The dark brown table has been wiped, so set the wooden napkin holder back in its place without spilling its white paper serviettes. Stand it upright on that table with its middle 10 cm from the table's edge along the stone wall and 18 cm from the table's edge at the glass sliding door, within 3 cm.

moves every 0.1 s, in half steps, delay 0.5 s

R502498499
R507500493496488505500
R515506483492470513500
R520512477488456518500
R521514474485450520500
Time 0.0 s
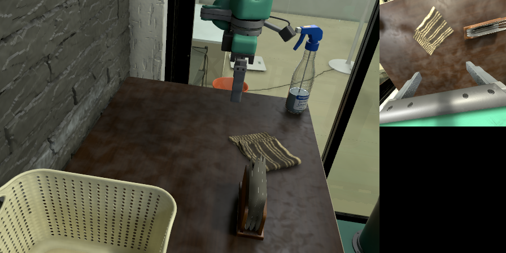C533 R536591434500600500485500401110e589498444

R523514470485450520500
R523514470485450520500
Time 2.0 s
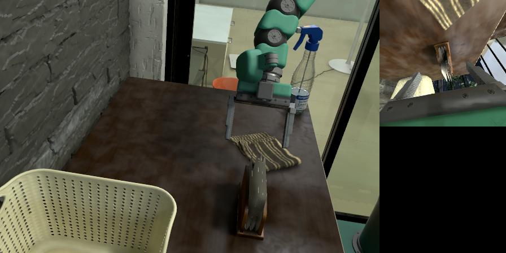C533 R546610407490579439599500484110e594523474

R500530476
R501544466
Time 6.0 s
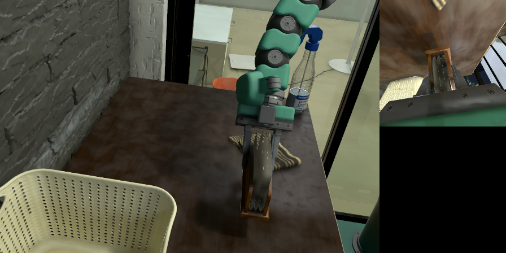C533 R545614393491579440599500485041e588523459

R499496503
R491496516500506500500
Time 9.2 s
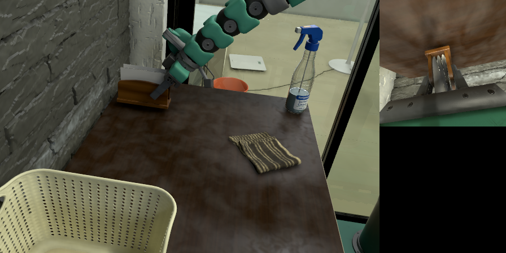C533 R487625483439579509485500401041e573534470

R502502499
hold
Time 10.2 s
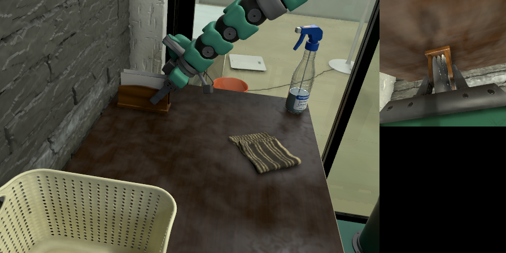C533 R487628483439579510484500401041e571536471

R502498499500500500540
R502498499500500500540
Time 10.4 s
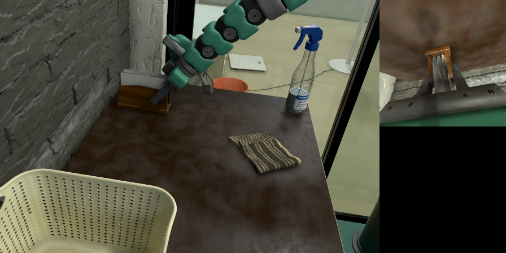C533 R487628483439579510484500401041e571536471

R500496500500500500540
R500496500500500500540
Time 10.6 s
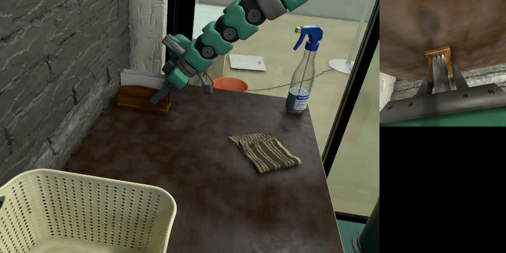C533 R487628483439579510484500401041e571536471

R500498500500500500540
R502498499500500500540
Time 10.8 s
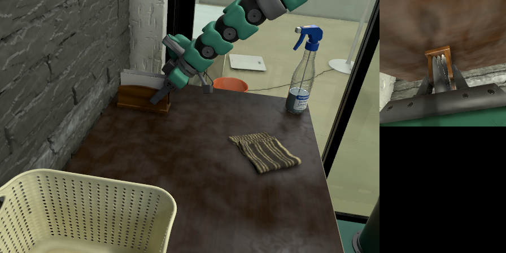C533 R487628483439579510484500401041e571536471

R503496501500500500540
R503496501500500500539
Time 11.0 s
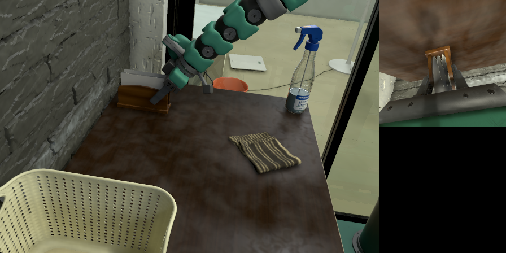C533 R487628483439579510484500401041e571536471

hold
hold
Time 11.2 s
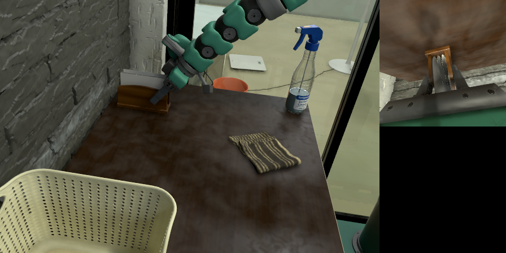C533 R487628483439579510484500401041e571536471

R503494501
R512484497
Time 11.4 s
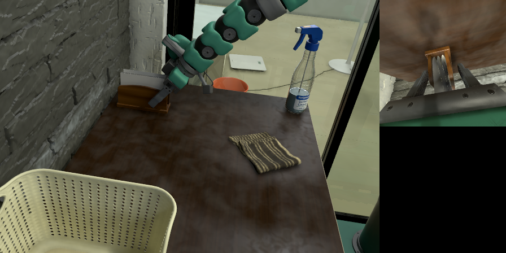C533 R487629483439579510484500401081e571536471

R524470496
R537450494
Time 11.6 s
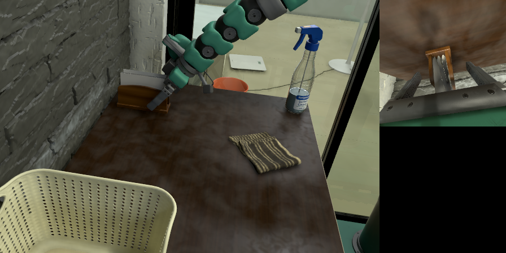C533 R487629483439579510484500401110e571536471

R550440492
R554430490
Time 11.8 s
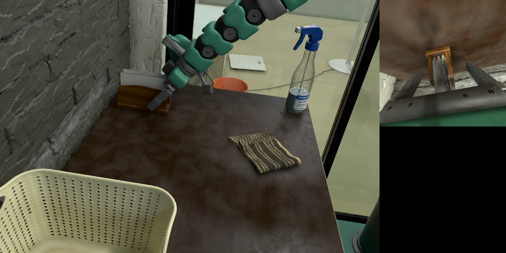C533 R487628483439579510484500401110e571536471

R556428493
R552432494
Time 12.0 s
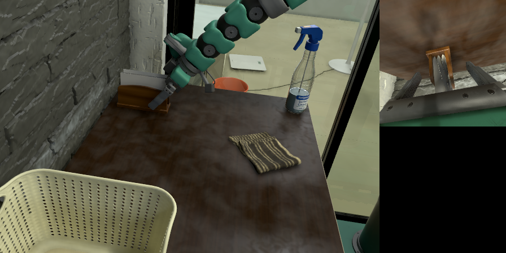C533 R488627483439579510485500401110e572535470

R545442496
R531456496
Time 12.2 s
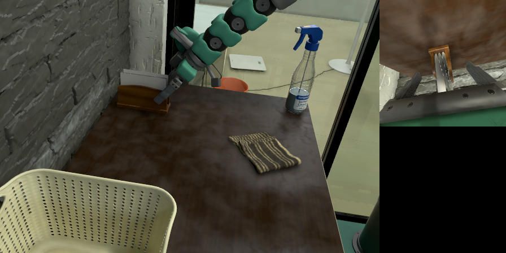C533 R493621482439579510485500401110e575529469

R522472497
R510488500
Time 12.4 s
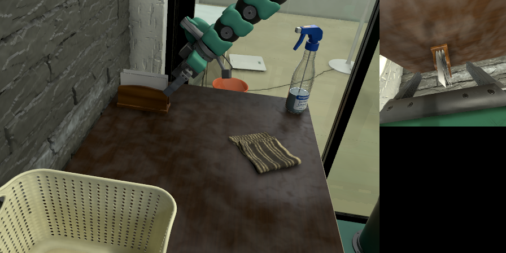C533 R499613481439578510485500401110e580520468

hold
R501496502
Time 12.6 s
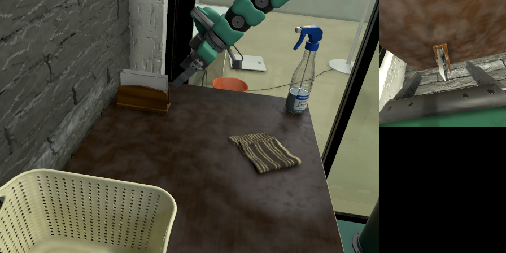C533 R505607480439578510485500401110e585513467

hold
hold
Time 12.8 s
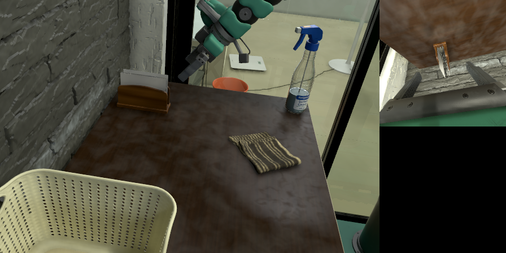C533 R507602479439578510485500401110e589508466

hold
hold
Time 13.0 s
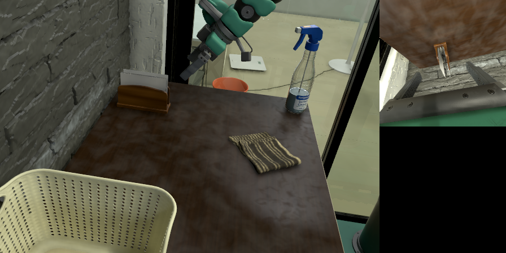C533 R508602480439579510484500401110e590507466

hold
hold
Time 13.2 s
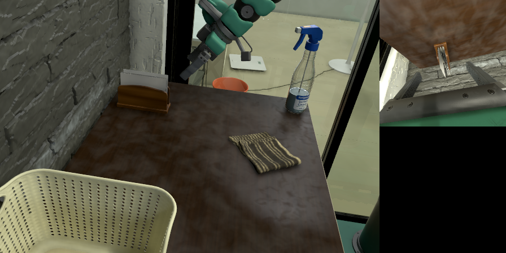C533 R508602480439579510484500401110e590507466

hold
hold
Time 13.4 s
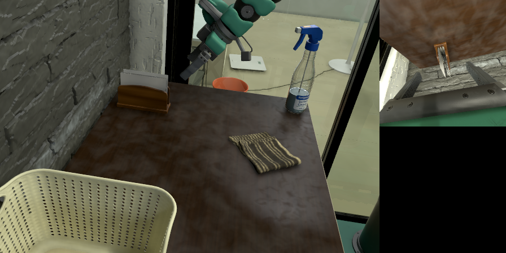C533 R508602480439579510484500401110e590507466

hold
hold
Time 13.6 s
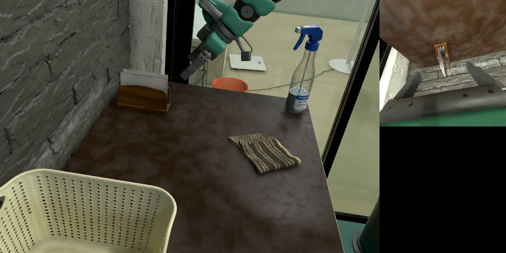C533 R508602480439579510484500401110e590507466

hold
hold
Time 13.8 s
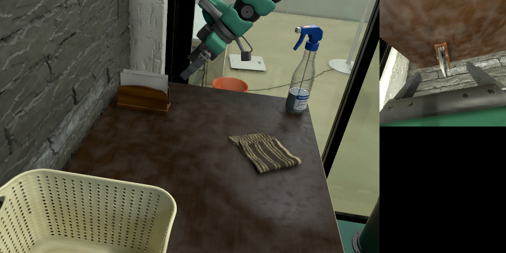C533 R508602480439579510484500401110e590507466

hold
hold
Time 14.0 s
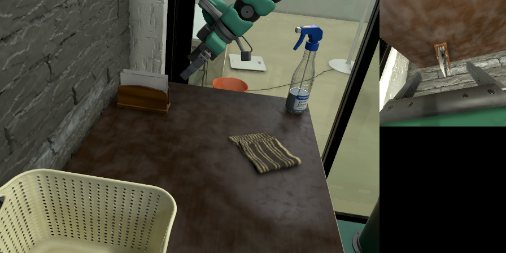C533 R508602480439579510484500401110e590507466

done
